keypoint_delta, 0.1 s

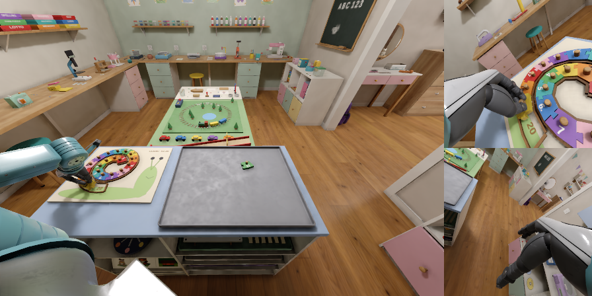R 521 179 -138, 0 100 0, 49 0 87, 96, tips 15 -12 123, 21 106 124, 4 106 125. L -544 485 365, 4 99 15, 100 -3 -2, 3, tips 15 -37 124, 24 -56 126, 6 -55 125. Base. Head 29 41. Camera 530, 0 65 76, 100 0 0

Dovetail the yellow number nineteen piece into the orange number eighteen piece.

R500500500 L504501503488502492496501492t501495498i499504499m500502499 B500500500
